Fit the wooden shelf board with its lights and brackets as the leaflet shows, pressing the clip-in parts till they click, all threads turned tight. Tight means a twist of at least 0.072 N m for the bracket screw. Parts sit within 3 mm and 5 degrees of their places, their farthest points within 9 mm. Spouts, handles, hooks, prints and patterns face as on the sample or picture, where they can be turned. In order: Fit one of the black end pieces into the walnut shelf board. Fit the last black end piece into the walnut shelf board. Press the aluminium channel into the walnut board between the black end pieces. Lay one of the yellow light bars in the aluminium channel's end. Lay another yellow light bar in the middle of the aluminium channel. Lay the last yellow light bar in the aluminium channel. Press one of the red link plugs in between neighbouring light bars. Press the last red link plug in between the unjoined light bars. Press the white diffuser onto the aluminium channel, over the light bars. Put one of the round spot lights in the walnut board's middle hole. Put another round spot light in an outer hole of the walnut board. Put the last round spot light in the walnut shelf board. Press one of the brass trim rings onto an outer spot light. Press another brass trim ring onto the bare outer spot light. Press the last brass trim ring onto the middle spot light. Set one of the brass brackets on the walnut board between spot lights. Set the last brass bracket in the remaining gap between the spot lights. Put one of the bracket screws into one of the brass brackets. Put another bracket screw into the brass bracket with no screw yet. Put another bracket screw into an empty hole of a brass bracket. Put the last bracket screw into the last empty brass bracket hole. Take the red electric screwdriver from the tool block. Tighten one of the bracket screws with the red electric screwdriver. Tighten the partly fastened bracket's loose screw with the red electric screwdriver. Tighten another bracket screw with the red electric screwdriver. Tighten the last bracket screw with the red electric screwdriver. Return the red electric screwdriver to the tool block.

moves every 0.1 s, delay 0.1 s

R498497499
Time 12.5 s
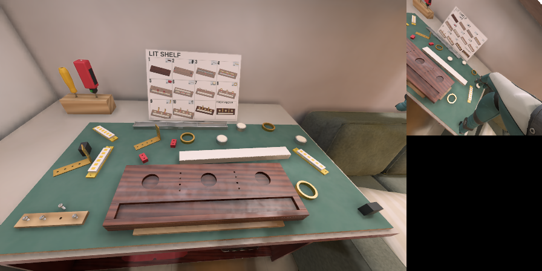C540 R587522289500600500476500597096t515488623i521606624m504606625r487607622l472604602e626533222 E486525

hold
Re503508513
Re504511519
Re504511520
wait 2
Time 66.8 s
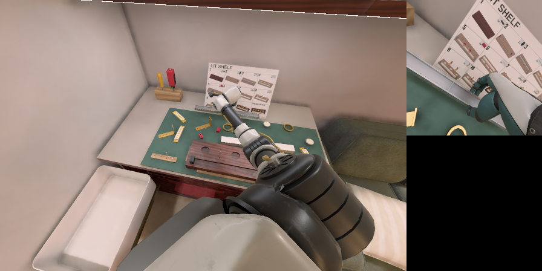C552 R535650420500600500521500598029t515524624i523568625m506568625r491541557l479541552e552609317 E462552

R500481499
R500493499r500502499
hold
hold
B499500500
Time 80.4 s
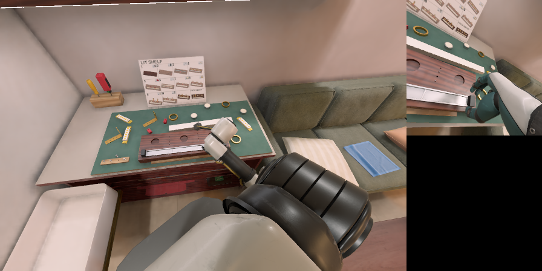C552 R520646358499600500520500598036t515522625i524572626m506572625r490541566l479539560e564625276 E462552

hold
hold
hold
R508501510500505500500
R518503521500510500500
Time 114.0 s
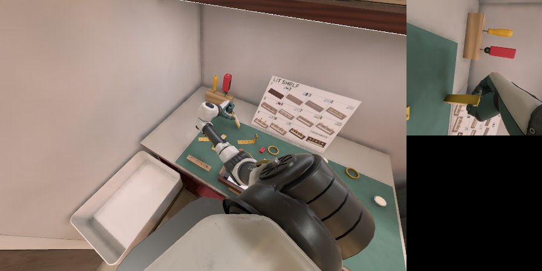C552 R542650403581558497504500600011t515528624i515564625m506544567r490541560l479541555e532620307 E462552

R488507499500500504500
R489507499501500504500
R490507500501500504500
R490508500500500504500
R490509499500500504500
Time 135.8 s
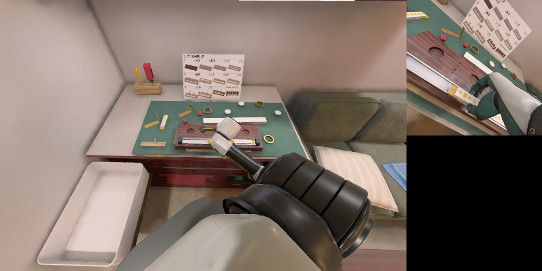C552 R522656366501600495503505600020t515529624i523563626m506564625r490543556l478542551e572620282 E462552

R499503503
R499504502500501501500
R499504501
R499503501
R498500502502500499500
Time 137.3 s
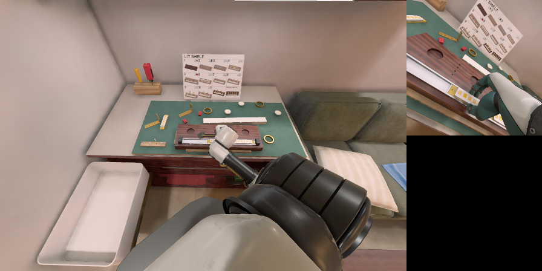C552 R521660367501600507504493600020t515529624i523563626m506564625r490543556l478542551e568624275 E462552

Rt501506499i500496499m500498499
Rt500501500i500499500m500499500
Rt500498500i500502500m500502500
Rt500496500i499504500m500504500
Rt500495500i500507500m500506500r500499502l500499501
Rt501497500i500506499m500504500r500499504l500499503
Rt501499500i500502499l501498506
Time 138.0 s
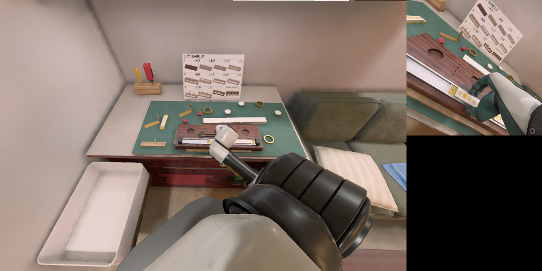C552 R521660367501600507504493600031t515524625i523570626m506570626r490542558l478541552e568624275 E462552

Rr500499506
Rt500501500i500499500l500500502
Rr500500503l500500502
Rr500500502
Rr500500502
Rl500500502
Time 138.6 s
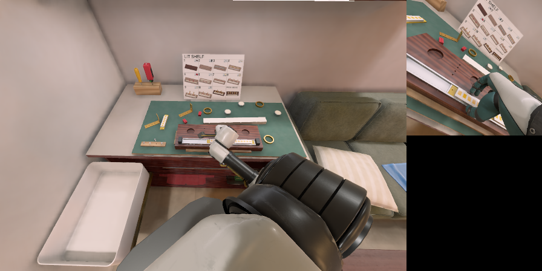C552 R521660367501600507504493600030t515524625i523569625m506570625r490541565l478539558e568624275 E462552

R499497500r500500501
R499487500l501500501
R499474500t500497500i500503500m500502500
R499465500
R499464500
R499475499
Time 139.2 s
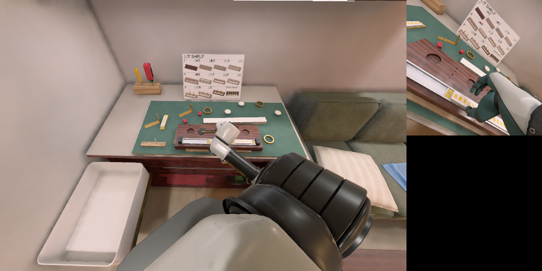C552 R521652367501600507504493600034t515522625i523571625m506571626r490541566l479539559e571621279 E462552

R499488499
hold
hold
B500499503
B501496512
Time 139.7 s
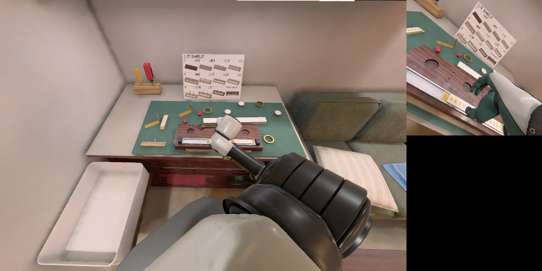C552 R521646367501600507504493600036t515521625i523572625m506572626r490541566l479539559e574619282 E462552

B502491526
B502486541
B503481554
B504478564
B505476571
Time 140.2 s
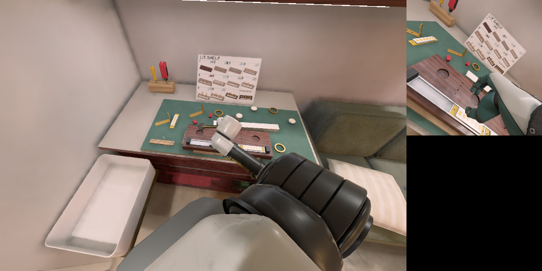C552 R521646367501600507504493600036t515521625i523572625m506572626r490541566l479539559e575619283 E462552

B504475574
B505475575
B505476573
B504478568
B503481558
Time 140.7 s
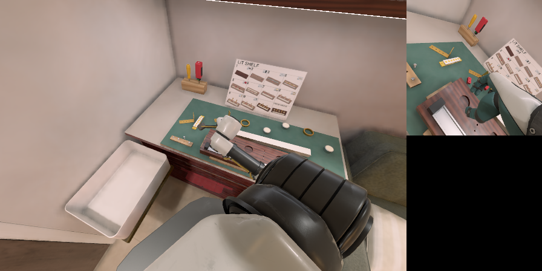C552 R521646367501600507504493600036t515521625i523572625m506572626r490541566l479539559e574619280 E462552

R498498499 B503484547
B502489532
B501494518
hold
hold
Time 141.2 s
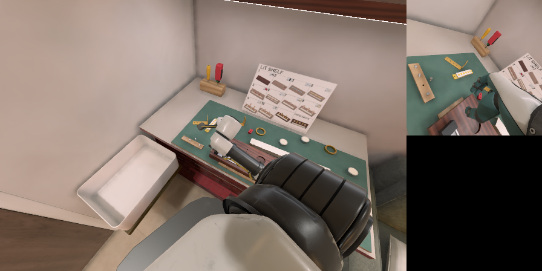C552 R520646366501600507504493600036t515521625i523572625m506572626r490541566l479539559e573619281 E462552

hold
hold
hold
hold
hold
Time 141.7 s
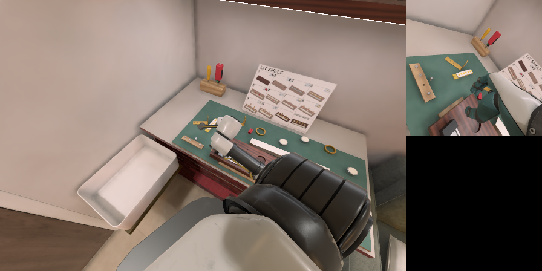C552 R521646367501600507504493600036t515521625i523572625m506572626r490541566l479539559e574619282 E462552

hold
hold
R498501508500494500500
R498503519500488500500
R498506532499480499500
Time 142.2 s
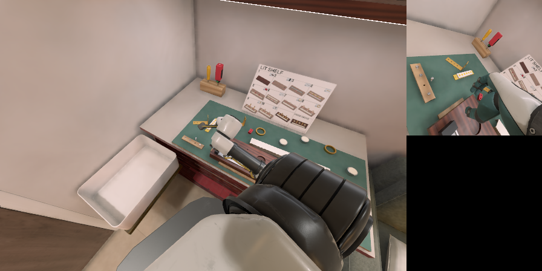C552 R521646369500600507499493600036t515521625i523572625m506572626r490541566l479539559e575618283 E462552

R497508539499475500500
R497508543499473500500
R497508544500472501500
R496507545500472501500
R497507544501472501500
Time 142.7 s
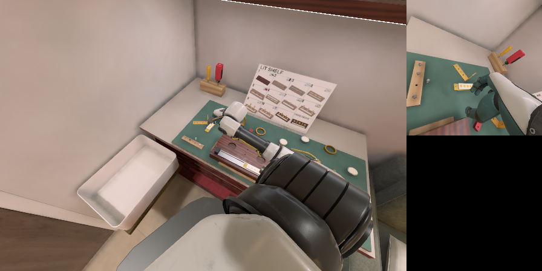C552 R520651387498600504459495591036t515521625i523572625m506572626r490541566l479539559e580608297 E462552

R497507544501472501500
R497509544501472501500
R496511539501475501500
R496513533502478501500
R497514520502485500500
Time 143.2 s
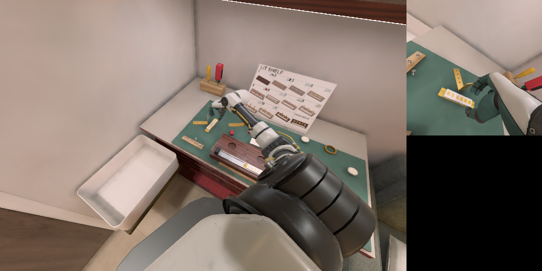C552 R518656408495600503424494565036t515521625i523572625m506572626r490541566l479539559e565607313 E462552

R498513509501492500500
R500508500
R500502498
hold
R500498499
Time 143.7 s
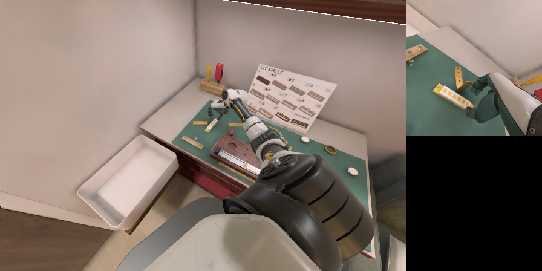C552 R518661412494600504418493557036t515521625i523572625m506572626r490541566l479539559e555605320 E462552

hold
R500502499
R501509499
R501515498
R501518498
R500516498t500506500i500495500m500494500
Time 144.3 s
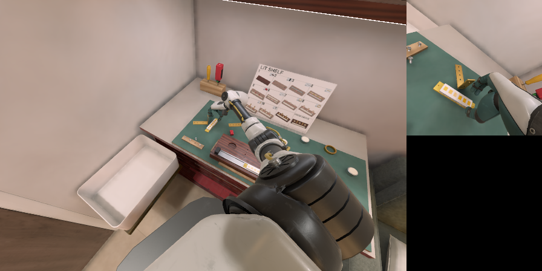C552 R518664412494600504418493557036t515521625i523572625m506572626r490541566l479539559e554606320 E462552

R500510499
R500504499t500506500i500495500m500494500
Rt500505500i500495500m500494500
Rt500505500i500495500m500494500
Rt500500499i500495500m500499500
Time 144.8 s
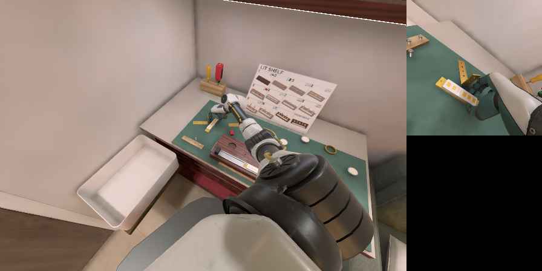C552 R518670412494600504418493557023t515528625i523566625m506565626r490541566l479539559e551606321 E462552

R500499498t500503499i500499500m500497499
Rt500508498i500498499m500495498
Rt501513497i500496498m499494497r500500497l500500497
Rt501514496i499494498m499493497
Rt501513497r500500497
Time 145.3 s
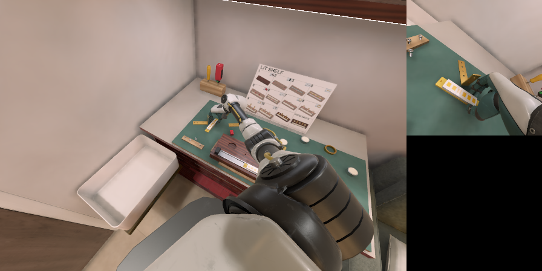C552 R518670412494600504418493557020t515529624i524564625m506563626r490541564l479539558e551606321 E462552

Rr500500497l501501498
Rl501501498
Rr500500497l500501498
hold
R500498498r500501497l500500498
R501498497
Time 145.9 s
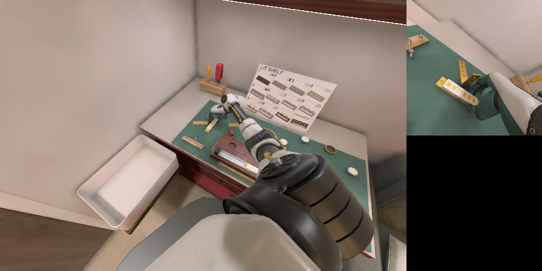C552 R518670412494600504418493557020t515529625i523564625m506563626r491541559l479541554e551606321 E462552

Rr499501498l500501498
hold
hold
R500497498r500501499l500501499
R500494498
R499490498
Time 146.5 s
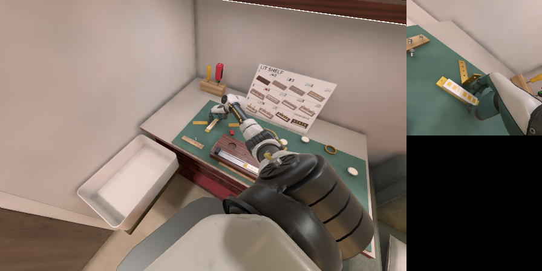C552 R519670412494600504418493557020t515529625i523564625m506563626r490542557l478542552e552606320 E462552

R499485499
R499478499
R500470499
R500458498
R500451498
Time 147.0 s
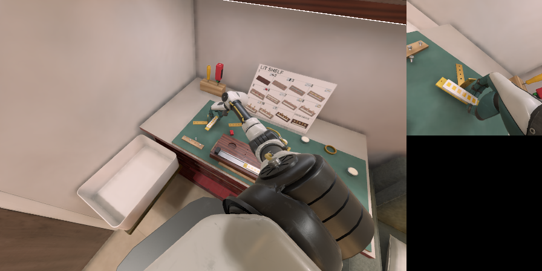C552 R519661412494600504418493557020t515529625i523564625m506563625r490542556l478542551e557605319 E462552

R499453498
R499462498500500500500
R499477498
hold
hold
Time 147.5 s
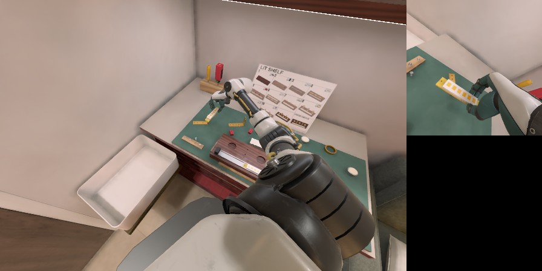C552 R519644412495600504418493557020t515529625i523564625m506563625r490542556l478542551e563601320 E462552

hold
B499502495
R500498499 B496508481
B491515463
B489520450
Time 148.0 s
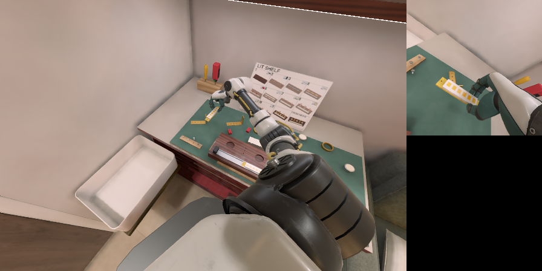C552 R518645411494600503418493557020t515529625i523564625m506563625r490542556l478542551e562601320 E462552

B488521449
B490518458
B494510477
hold
hold
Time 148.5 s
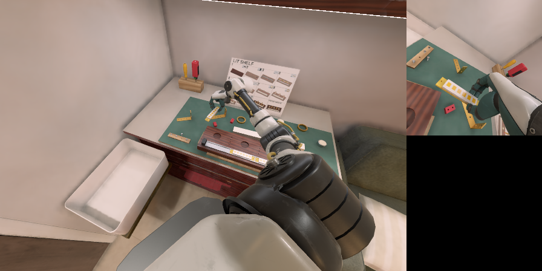C552 R519643413494600505418493557020t515529625i523564625m506563625r490542556l478542551e563601323 E462552

hold
hold
hold
hold
hold
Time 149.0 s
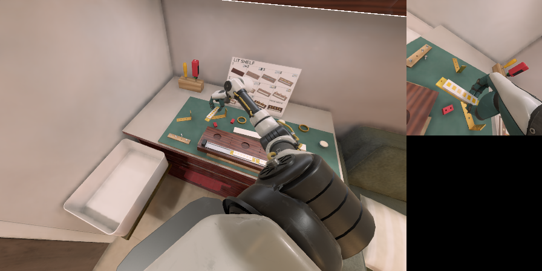C552 R518644411494600504418493557020t515529625i523564625m506563625r490542556l478542551e563601320 E462552

hold
hold
Rt500513496m500494498
hold
R501498491500505500500
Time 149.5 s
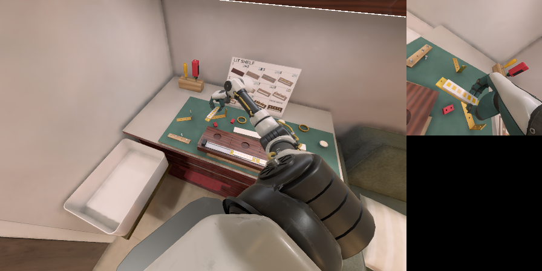C552 R519644412494600504418493557020t515529624i523564625m506564626r490542556l478542551e563601320 E462552

R503500482499511500500
R505502469498519500500
R506503460497525500500
R506504454497529500500
R505504453496530500500
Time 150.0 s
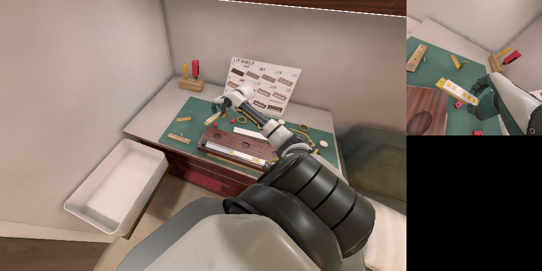C552 R521646400496600502436495577020t515529624i523564625m506564626r490542556l478542551e575601311 E462552

R505504453496530500500
R505504453496531499500
R506504452497532499500
R506505453497532499500
R507505452497532499500
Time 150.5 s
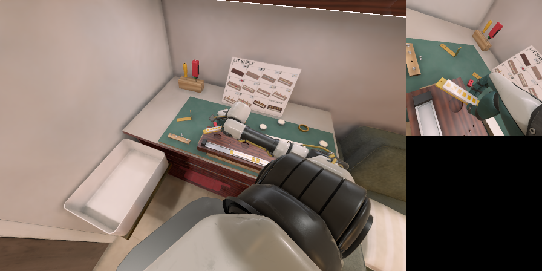C552 R524649375497600499486500599020t515529624i523564625m506564626r490542556l478542551e588603295 E462552

R506506452496532498500
R506507455496530498500
R505510459496528498500
R503513469497521498500
R501516481498513498500
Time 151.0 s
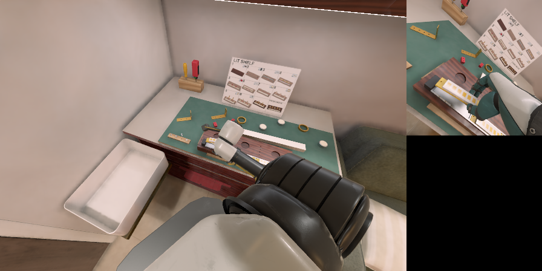C552 R528653355498600496533504594020t515529624i523564625m506564626r490542556l478542551e575620275 E462552

R499514492
R499508498
hold
hold
hold
